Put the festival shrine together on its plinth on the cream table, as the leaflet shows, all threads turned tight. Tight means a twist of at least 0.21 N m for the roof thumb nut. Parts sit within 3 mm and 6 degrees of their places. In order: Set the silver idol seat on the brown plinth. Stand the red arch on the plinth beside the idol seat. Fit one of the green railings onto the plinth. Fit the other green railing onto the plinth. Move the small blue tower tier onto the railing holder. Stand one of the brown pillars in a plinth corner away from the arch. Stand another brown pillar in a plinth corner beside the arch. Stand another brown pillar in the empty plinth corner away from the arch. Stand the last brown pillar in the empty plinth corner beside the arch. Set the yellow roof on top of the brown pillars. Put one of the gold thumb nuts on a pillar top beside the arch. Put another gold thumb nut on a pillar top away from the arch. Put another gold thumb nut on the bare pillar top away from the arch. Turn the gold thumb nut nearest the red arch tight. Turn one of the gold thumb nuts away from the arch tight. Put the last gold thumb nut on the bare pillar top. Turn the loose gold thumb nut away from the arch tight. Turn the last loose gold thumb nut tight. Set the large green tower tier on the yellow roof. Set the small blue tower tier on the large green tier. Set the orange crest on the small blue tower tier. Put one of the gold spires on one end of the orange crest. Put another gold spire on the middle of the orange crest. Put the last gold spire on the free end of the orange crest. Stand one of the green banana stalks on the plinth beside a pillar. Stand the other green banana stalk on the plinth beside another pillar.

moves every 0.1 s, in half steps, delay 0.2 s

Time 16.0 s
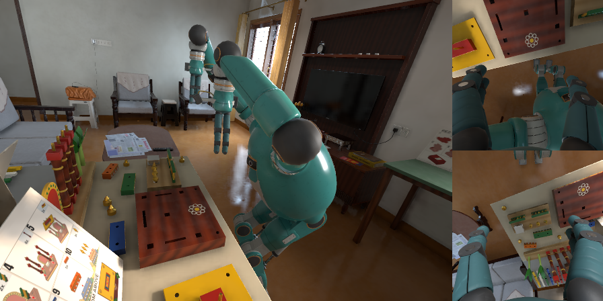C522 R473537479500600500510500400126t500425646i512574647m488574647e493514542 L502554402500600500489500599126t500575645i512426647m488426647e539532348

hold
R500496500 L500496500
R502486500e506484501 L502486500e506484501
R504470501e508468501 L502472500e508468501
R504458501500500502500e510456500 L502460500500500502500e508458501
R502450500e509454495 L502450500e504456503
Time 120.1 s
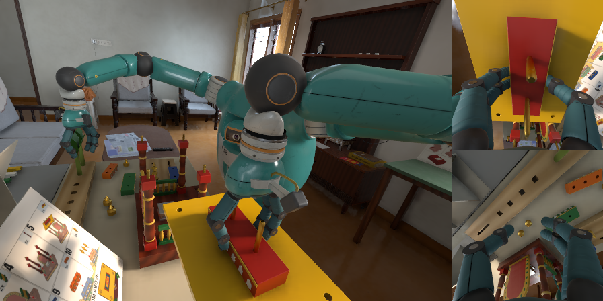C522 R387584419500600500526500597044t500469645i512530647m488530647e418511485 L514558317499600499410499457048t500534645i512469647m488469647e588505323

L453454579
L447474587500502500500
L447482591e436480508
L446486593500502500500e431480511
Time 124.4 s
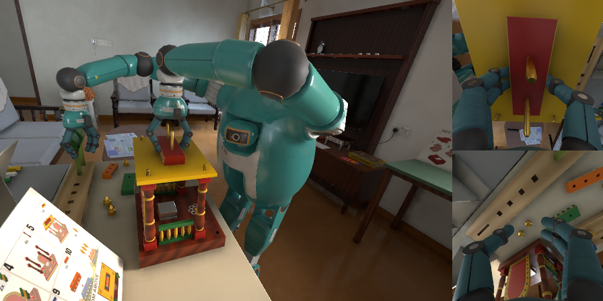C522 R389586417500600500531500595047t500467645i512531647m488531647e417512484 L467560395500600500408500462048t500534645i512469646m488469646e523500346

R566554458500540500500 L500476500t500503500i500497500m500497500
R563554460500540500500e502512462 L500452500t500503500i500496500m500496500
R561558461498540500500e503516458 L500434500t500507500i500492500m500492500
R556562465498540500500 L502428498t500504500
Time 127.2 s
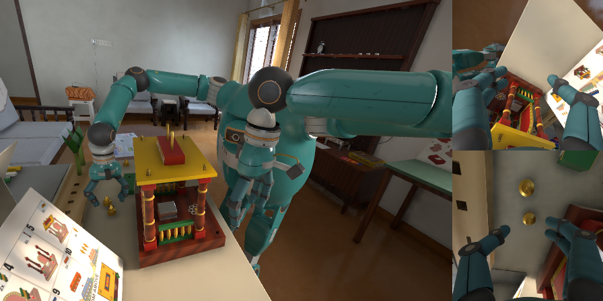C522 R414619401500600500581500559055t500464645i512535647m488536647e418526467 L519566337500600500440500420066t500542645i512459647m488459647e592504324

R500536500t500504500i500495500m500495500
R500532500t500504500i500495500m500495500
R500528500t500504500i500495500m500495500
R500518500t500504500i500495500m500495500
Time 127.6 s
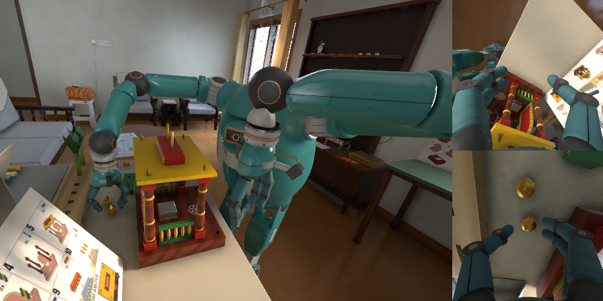C522 R415628402500600500581500559042t500469645i512529647m488529647e418531465 L519566337500600500440500420066t500542645i512459647m488459647e592504324

Rt500504500i500495500m500495500
R500500500t500504500i500495500m500495500
Rt500504500i500495500m500495500
Rt500504500i500495500m500495500
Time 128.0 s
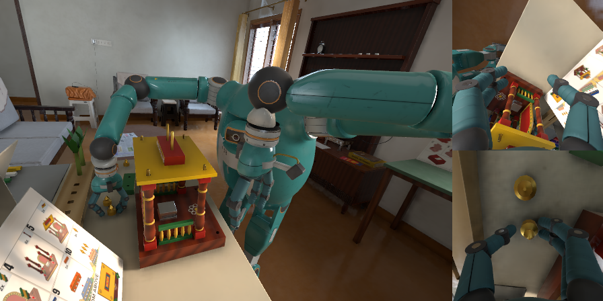C522 R415630402500600500581500559033t500474645i512524647m488524647e418532465 L519566337500600500440500420066t500542645i512459647m488459647e592504324

Rt500504500i500495500m500495500
Rt500504500i500495500m500495500
Rt500504501i500494500m500495500
Rt500499501i500499500m500499500
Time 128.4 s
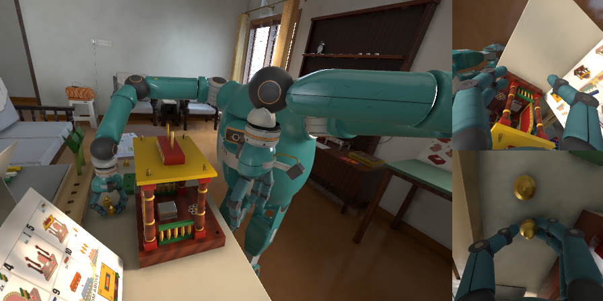C522 R415630402500600500581500559023t500479645i512518647m488519647e418532465 L519566337500600500440500420066t500542645i512459647m488459647e592504324

Rt500508497i500493497m500494497
Rt500517492i500487494m500487494
Rt500523489i500482492m500482493
R500494500
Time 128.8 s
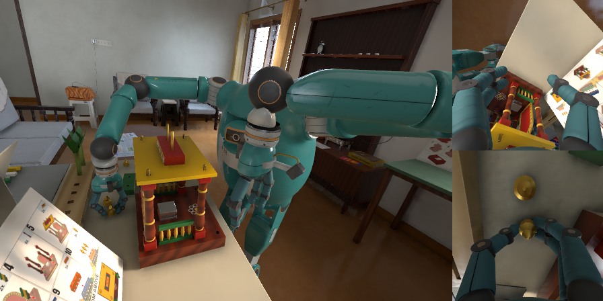C522 R415630402500600500581500559019t500480645i512516646m488517646e418532465 L519566337500600500440500420066t500542645i512459647m488459647e592504324

R501468496
R504438490498498500500m500482493e499458504
R510416477
R512406465500496500500
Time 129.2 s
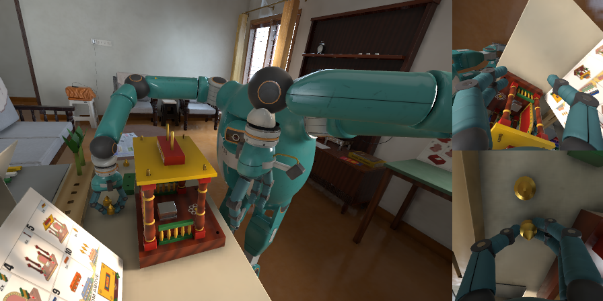C522 R415626401500600500580500559018t500481644i512516646m488517646e418528466 L519566337500600500440500420066t500542645i512459647m488459647e592504324

R516406454502494500500
R519406444502492500500
R520410440500492500500
R522410441500492498500
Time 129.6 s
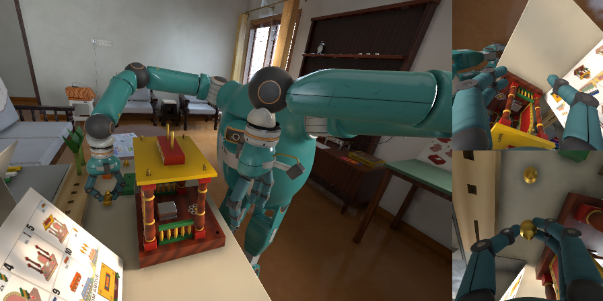C522 R418606393500600500578500562018t500481644i512516646m488517646e420518461 L519566337500600500440500420066t500542645i512459647m488459647e592504324

R523410443500490498500
R527412444500488500500
R533414447500488500500
R541412448500488500500
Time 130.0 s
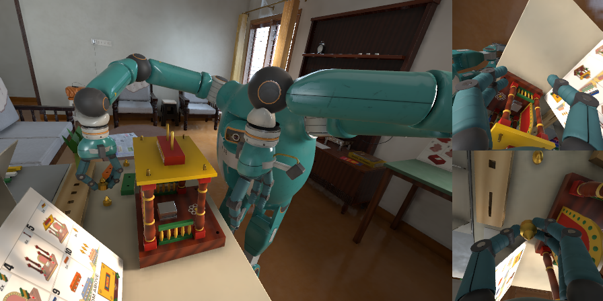C522 R422586380501600500574500568018t500481644i512516646m488517646e425511452 L519566337500600500440500420066t500542645i512459647m488459647e592504324

R548414453500490500500
R556418456500490500500
R567424462500490500500e540458464
R574430470500492502500
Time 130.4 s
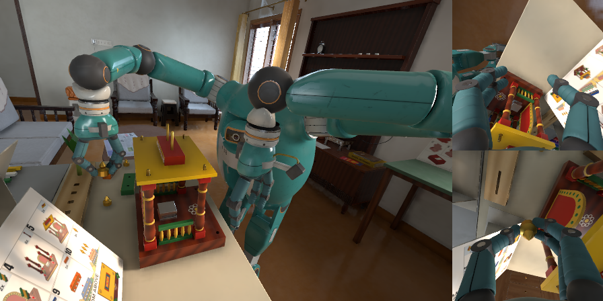C522 R432568370501600500568500574018t500481644i512516646m488517646e432503443 L519566337500600500440500420066t500542645i512459647m488459647e592504324

R583436475500494502500
R587446478500494500500
R582472481
R571502485500496498500
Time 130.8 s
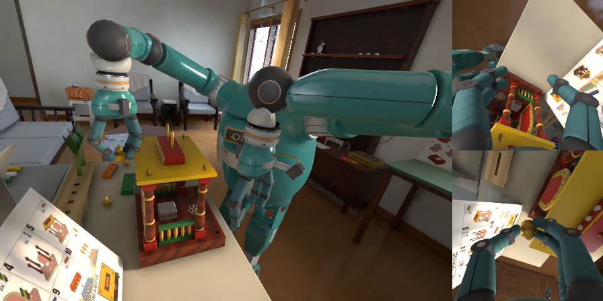C522 R449553363500600500563500578018t500481644i512516646m488517646e441495437 L519566337500600500440500420066t500542645i512459647m488459647e592504324

R542524491
R513528496
R500522500
hold
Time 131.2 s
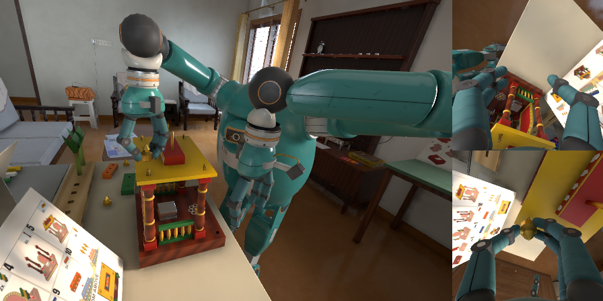C522 R461554360500600500561500579018t500481644i512516646m488517646e444496433 L519566337500600500440500420066t500542645i512459647m488459647e592504324

R500502500
hold
hold
hold
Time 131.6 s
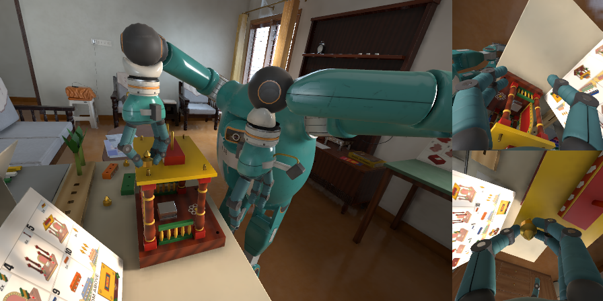C522 R461556360501600500561500579018t500481644i512516646m488517646e444496433 L519566337500600500440500420066t500542645i512459647m488459647e592504324

hold
R502504502502500498500
R501508504505500497500
R502510502
R500510502
R500510502
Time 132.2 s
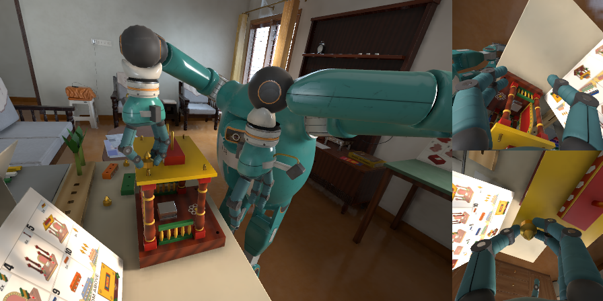C522 R461557361502600502561497579018t500481644i512516646m488517646e443497433 L519566337500600500440500420066t500542645i512459647m488459647e592504324

R500510500
R500514500
R500516500
R500510500
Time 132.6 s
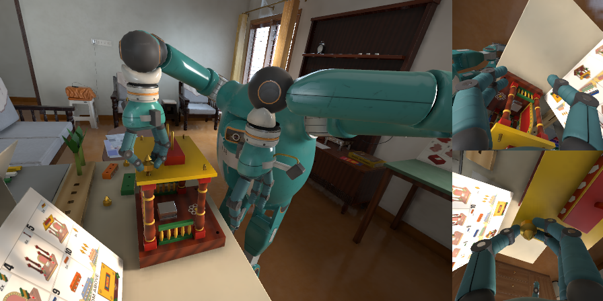C522 R461560361502600502561497579018t500481644i512516646m488517646e443498433 L519566337500600500440500420066t500542645i512459647m488459647e592504324

hold
R500502500
hold
Rt500516494i500487496m500486495
Rt500505499i500496499m500495499
R500500500t500499500i500501500m500501500
Rt500498500i500502500m500502500
R500496500t500497500i500503500m500503500
R500476500t500496500i500504500m500504500
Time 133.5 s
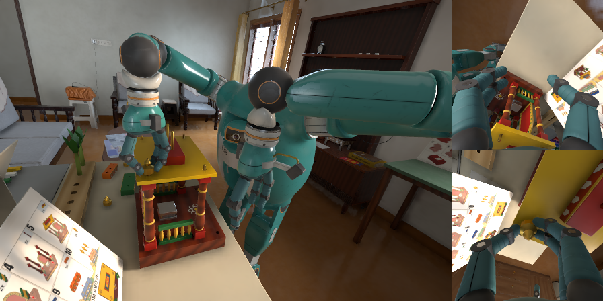C522 R461561361502600502561497579022t500479645i512517647m488518647e443499433 L519566337500600500440500420066t500542645i512459647m488459647e592504324

R498452502t500486500i500515500m500514500
R485434506t500484500i500518500m500517500
R466436513500502500500t500488500
R438470520500504500500
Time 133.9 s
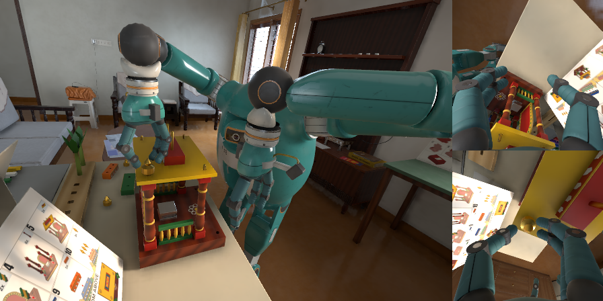C522 R460552362502600502561497579044t500468645i512529647m488529647e444495434 L519566337500600500440500420066t500542645i512459647m488459647e592504324

R414512529500506500500
R405538533500506500500
R407546535500506502500
R415554539500506502500
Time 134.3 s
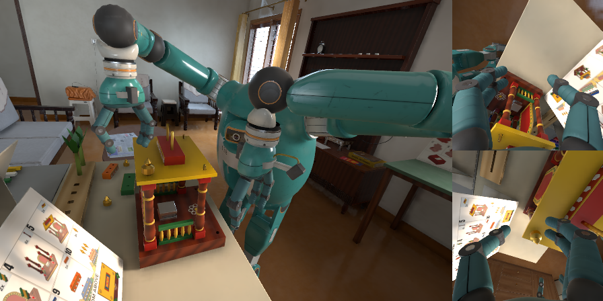C522 R441553368502600501565498576057t500463645i512537647m488537647e437496441 L519566337500600500440500420066t500542645i512459647m488459647e592504324

R422560544500508502500
R431564552500510500500e463522551
R436568556500510500500
R446572560500512502500
